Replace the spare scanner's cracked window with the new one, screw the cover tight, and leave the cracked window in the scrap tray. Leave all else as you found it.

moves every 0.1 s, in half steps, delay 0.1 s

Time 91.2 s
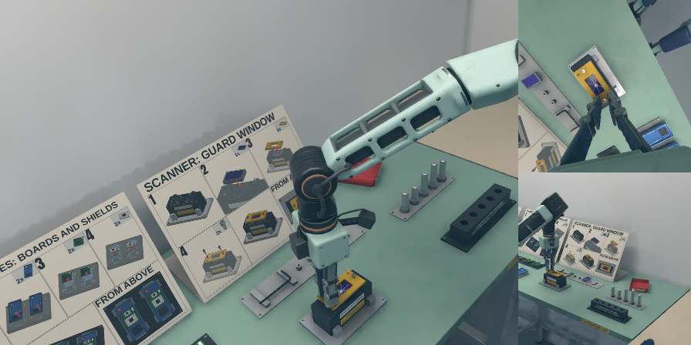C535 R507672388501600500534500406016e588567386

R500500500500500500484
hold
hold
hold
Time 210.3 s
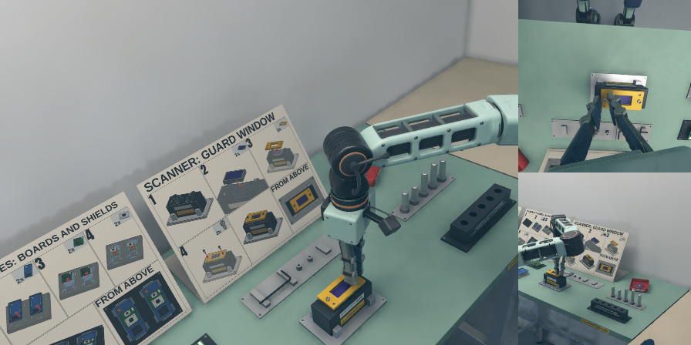C535 R521673399500600500456500410016e609603402

R500502500500466500500
hold
R500502500
R500502500501502498484
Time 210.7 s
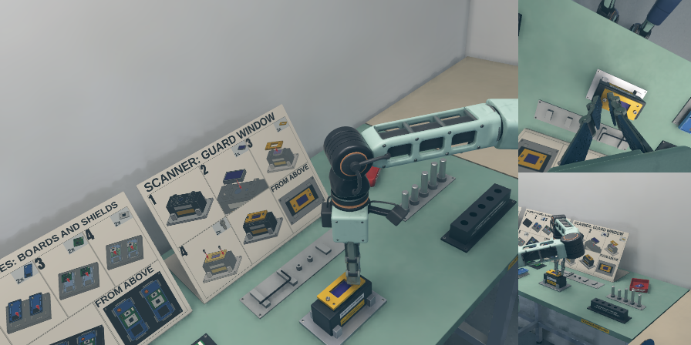C535 R521673399499600500481500402016e609605403

hold
hold
hold
hold
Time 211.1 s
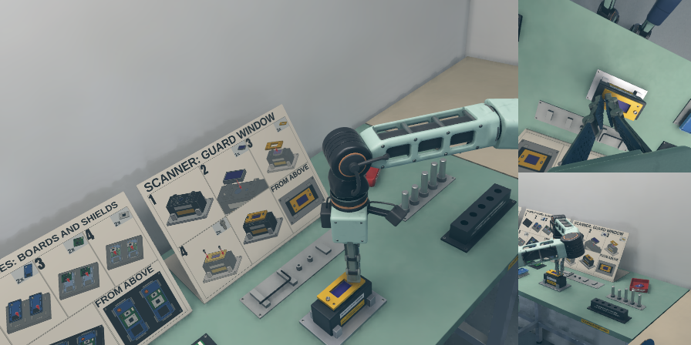C535 R521673399500600500480500402007e609605403

hold
R500502500500504500500
R500502500499540502500
R499502502499586502500e502484496
